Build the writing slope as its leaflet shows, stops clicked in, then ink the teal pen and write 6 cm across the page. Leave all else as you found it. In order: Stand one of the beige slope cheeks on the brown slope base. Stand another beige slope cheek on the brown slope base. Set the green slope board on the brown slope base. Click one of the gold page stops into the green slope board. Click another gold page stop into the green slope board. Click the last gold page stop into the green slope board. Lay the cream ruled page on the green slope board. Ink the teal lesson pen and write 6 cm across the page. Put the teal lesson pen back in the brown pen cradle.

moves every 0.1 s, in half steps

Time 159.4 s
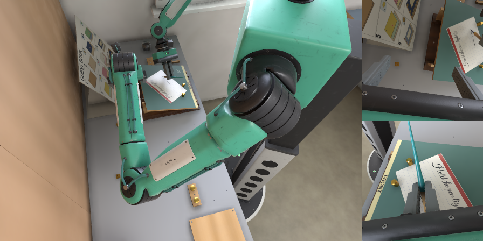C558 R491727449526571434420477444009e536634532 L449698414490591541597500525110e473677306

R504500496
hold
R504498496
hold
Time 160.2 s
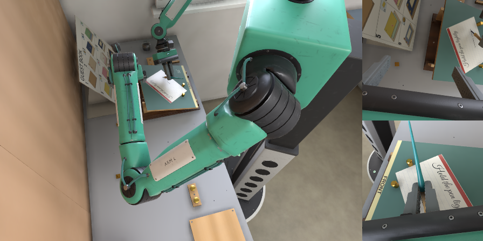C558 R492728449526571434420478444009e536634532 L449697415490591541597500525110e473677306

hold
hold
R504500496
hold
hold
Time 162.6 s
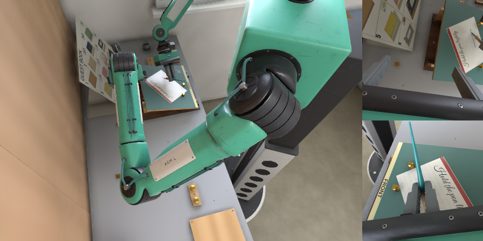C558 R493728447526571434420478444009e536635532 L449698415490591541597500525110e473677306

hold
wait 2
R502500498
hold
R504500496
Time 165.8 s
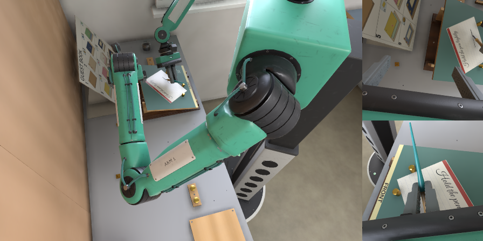C558 R495729445526571434420478444009e536635532 L449698415490591541597500525110e473677306

hold
hold
R504498496
hold
R504500496
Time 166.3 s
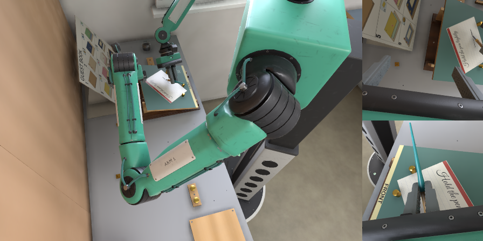C558 R496730445526571434420478444009e536635532 L449698415490591541597500525110e473677306

hold
hold
R504498496
hold
R504500498
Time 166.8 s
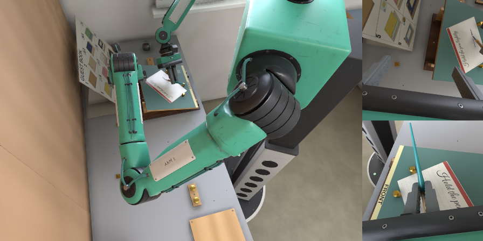C558 R496730444526571434420478444009e536635532 L449698415490591541597500525110e473677306

hold
R504500496
hold
hold
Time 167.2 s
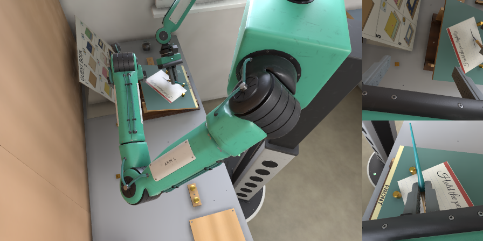C558 R496730444526571434420478444009e536636532 L449698415490591541597500525110e473677306

hold
R504500496
hold
hold
R504498496
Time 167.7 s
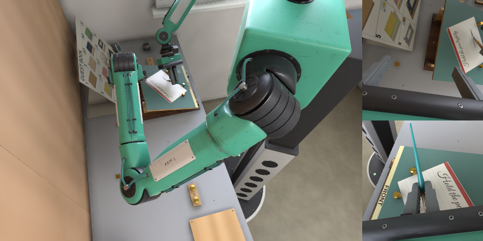C558 R497730444526571434420478444009e536636532 L449698415490591541597500525110e473677306

hold
hold
R502500498
hold
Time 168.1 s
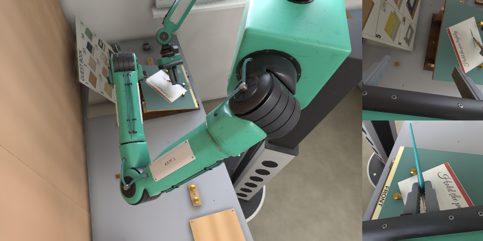C558 R497730443526571434420477444009e536636532 L449697414490591541597500525110e473677306

R504500496
hold
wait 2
R504498496
hold
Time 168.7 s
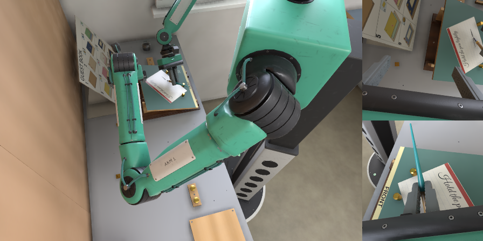C558 R497730443526571434420478444009e536636532 L449698415490591541597500525110e473677306

hold
R502500498
hold
hold
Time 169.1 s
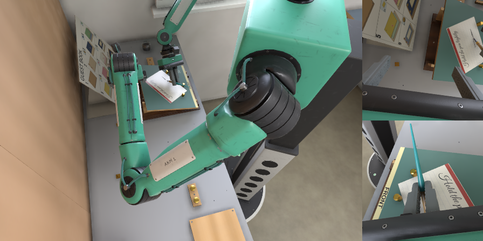C558 R498731443526571434420478444009e536636532 L449698414490591541597500525110e473677306

hold
hold
R502500496
R504500496
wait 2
R504498496
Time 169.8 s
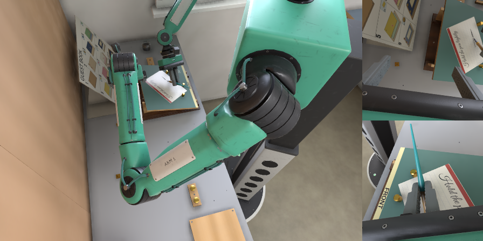C558 R498731443526571434420478444009e536636532 L449698415490591541597500525110e473677306

hold
hold
R502500498
R502500496
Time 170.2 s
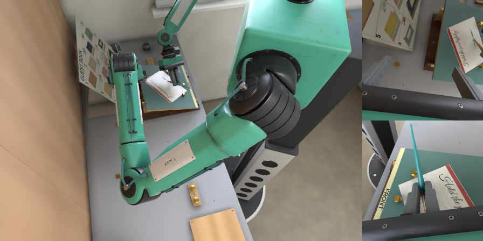C558 R498731442526571434420478444009e536636532 L449698415490591541597500525110e473677306

hold
R504500496
hold
hold
R504498496
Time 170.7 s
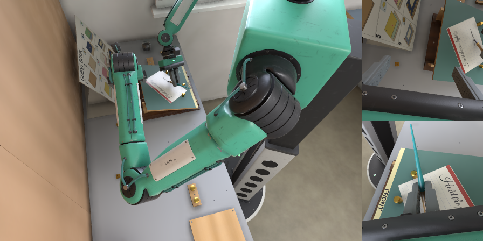C558 R498731442526571434420477444009e536637532 L449698415490591541597500525110e473677306

hold
R504500496
hold
hold
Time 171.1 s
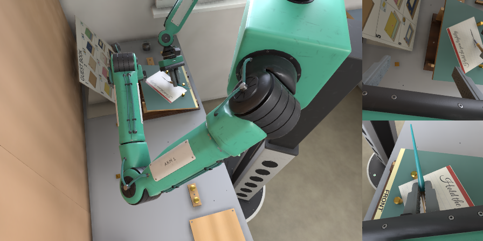C558 R499731442526571434420477444009e536637531 L449698415490591541597500525110e473677306

R504498496
hold
R504500496
hold
hold
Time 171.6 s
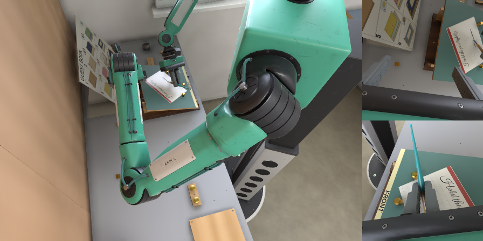C558 R499731441526571434420477444009e536637531 L449698415490591541597500525110e473677306

R504500496
hold
hold
R504498496
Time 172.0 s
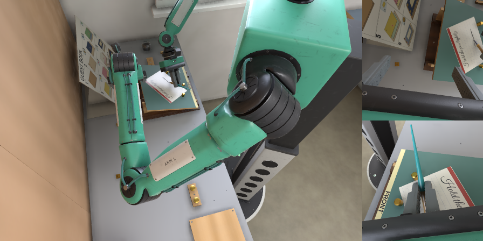C558 R499732441526571434420478444009e536637531 L449698415490591541597500525110e473677306

hold
hold
hold
R502500498
R504500496
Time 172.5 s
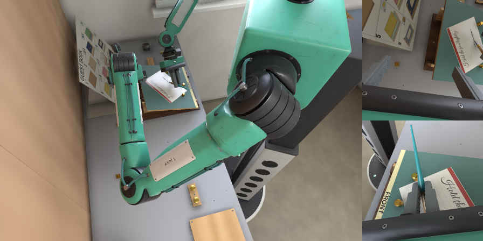C558 R500732441526571434420478444009e536637531 L449698415490591541597500525110e473677306

hold
hold
hold
R504498498
R504498496
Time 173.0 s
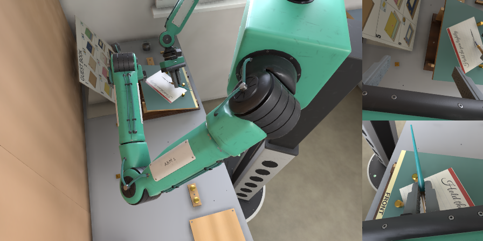C558 R500732440526571434420478444009e536637531 L449698415490591541597500525110e473677306

R504500496
hold
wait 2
R504500496
hold
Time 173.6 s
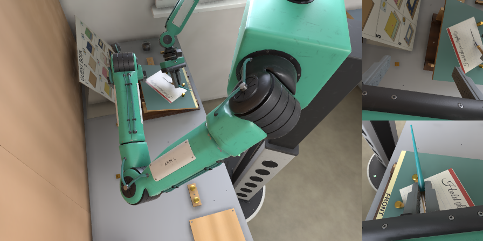C558 R500732440526571434420478444009e536637531 L449698415490591541597500525110e473677306

hold
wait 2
R504498496
hold
hold
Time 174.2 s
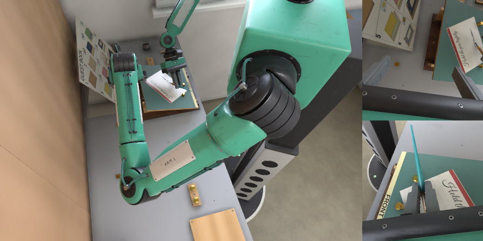C558 R501732440526571434420478444009e536637531 L449698415490591541597500525110e473677306

R502500498
R504500498
hold
hold
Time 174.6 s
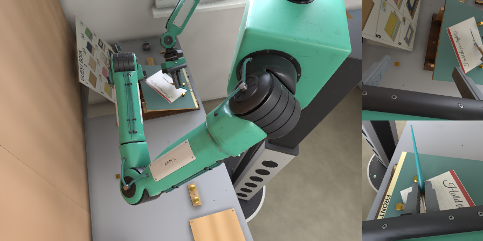C558 R501732439526571434420478444009e536638531 L449698415490591541597500525110e473677306

R502498496
hold
R504500496
hold
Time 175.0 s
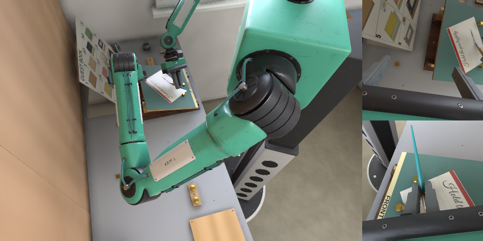C558 R501732439526571434420477444009e536638531 L449698415490591541597500525110e473677306

hold
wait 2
R504500496
hold
hold
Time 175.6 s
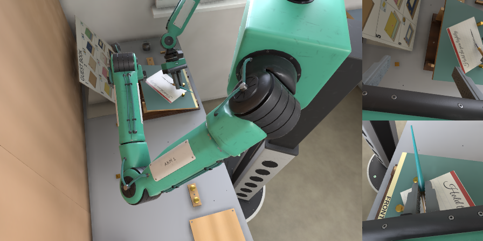C558 R502732439526571434420478444009e536638531 L449698415490591541597500525110e473677306

R504498496
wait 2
R502498498
hold
R504500498
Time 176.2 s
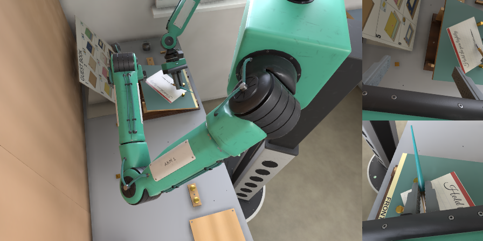C558 R502732439526571434420478444009e536638531 L449698415490591541597500525110e473677306

R504500496
hold
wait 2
R504498496
hold
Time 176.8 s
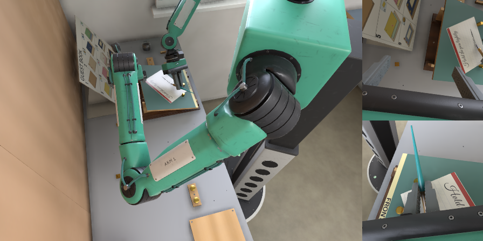C558 R502733438526571434420478444009e536638531 L449698415490591541597500525110e473677306

R504500498
hold
R504500498
hold
R504500496
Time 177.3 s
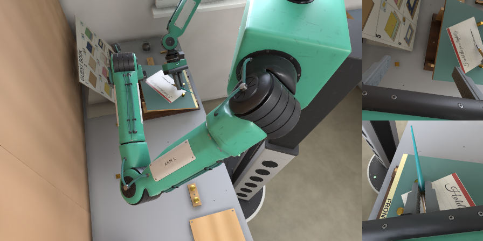C558 R503733438526571434420477444009e536638531 L449698415490591541597500525110e473677306

hold
hold
R504498496
Re492496497
hold
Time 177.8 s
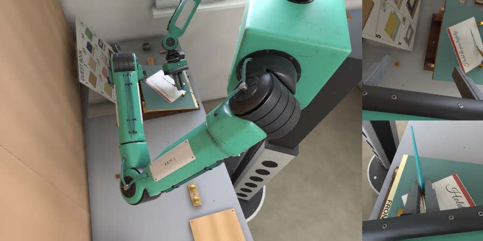C558 R503733437526571434420478444009e536638531 L449697415490591541597500525110e473677306

hold
R504500496
hold
hold
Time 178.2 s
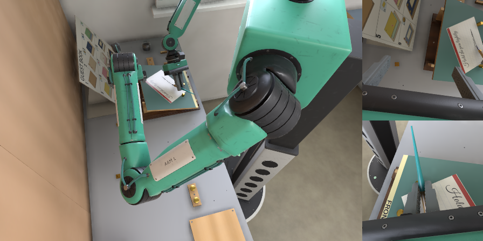C558 R503733437526571434420478444009e536638531 L449698415490591541597500525110e473677306

hold
R502500496
R504500496
hold
hold
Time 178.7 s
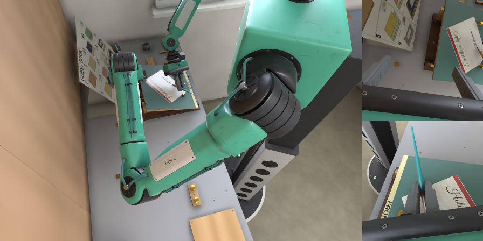C558 R504733437526571434420478444009e536638531 L449698414490591541597500525110e473677306

hold
R504498496
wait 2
R502500498
R504500498
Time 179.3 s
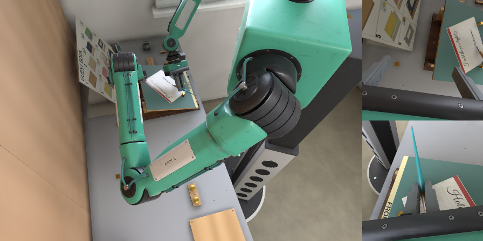C558 R504733437526571434420478444009e536638531 L449697414490591541597500525110e473677306

hold
R502498496
R502498496
hold
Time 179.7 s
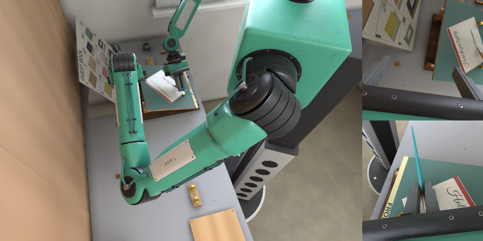C558 R504733436526571434420478444009e536638531 L449698415490591541597500525110e473677306

R504500498
hold
R504500496
hold
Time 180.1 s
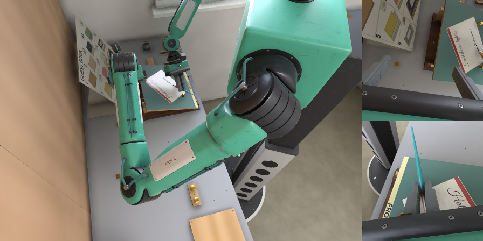C558 R505734436526571434420478444009e536638531 L449697415490591541597500525110e473677306

R504496496
R506482500
R506468506
R505462522
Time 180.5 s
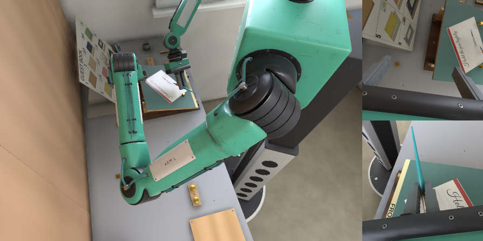C558 R506729437526571434420478444009e537636532 L449698414490591541597500525110e473677306

R503462540
R494470567e536468524
R491480585e537470522
R489486585
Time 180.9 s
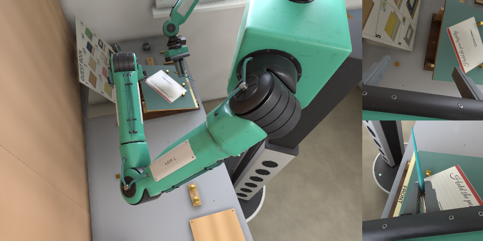C558 R504724452526571434420477444009e545630537 L449697415490591541597500525110e473677306

R489488577
R494492555
R496494534
R499496514
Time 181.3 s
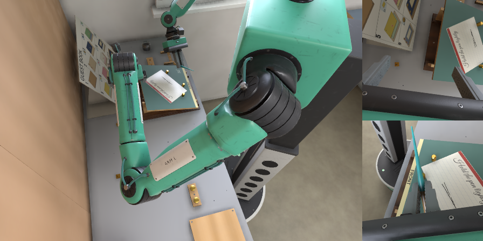C558 R502722464526571434420477444009e551627539 L449698415490591541597500525110e473677306

hold
hold
R496498500502506500500
R490498503504514500500
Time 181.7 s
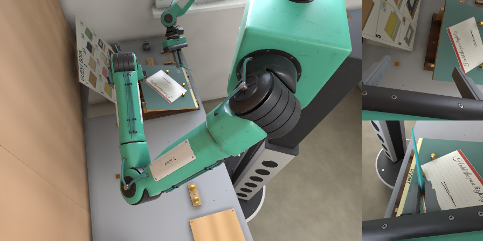C558 R502722464524571434418478447009e551627539 L449698415490591541597500525110e473677306

R486496503504522500500
R480496503506530500500e510490505
R472498508508538499500e514486507
R467496512510546499500e518486507
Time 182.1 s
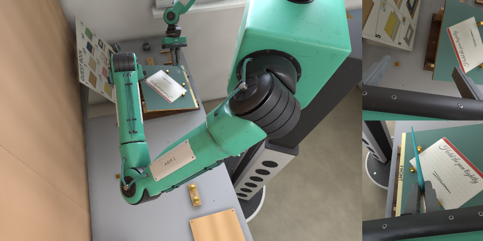C558 R496722466508574434408481467009e554625541 L449698415490591541597500525110e473677306

R463496514510552499500e520486507
R461496517510554499500e514484505
R461496517510556497500
R461496519512558495500
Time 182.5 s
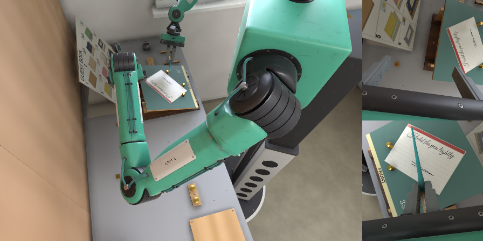C558 R488722470484579441401484505009e558621542 L449697415490591541597500525110e473677306

R463496518510556495500
R463496516510552495500
R465498516508550495500e492500499
R465498518508552493500e510520499
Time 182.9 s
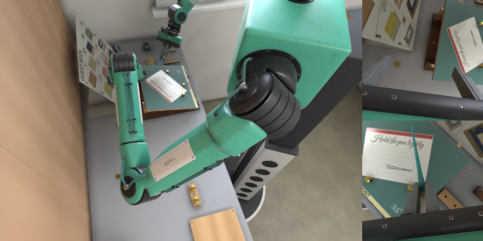C558 R480721474466583456410486542009e557618542 L449698414490591541597500525110e473677306

R469498520507556491500
R467496520507558491500
R463498520507558491500
R465498520505558492500
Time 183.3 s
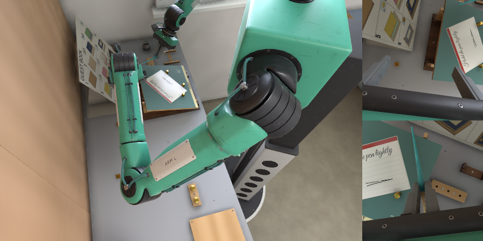C558 R472721479458587476434489574009e558624541 L450697415490591541597500525110e473677306

R465498522503558492500
R467500520503558490500
R469500520501558490500
R471500520501558490500
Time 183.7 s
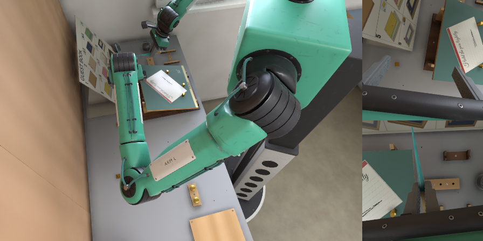C558 R465722484458591495470491595009e554630539 L449698415490591541597500525110e473677306

R471500520499558490500e457516485
R471498518499556490500
R471498520497556490500
R473500518495558490500
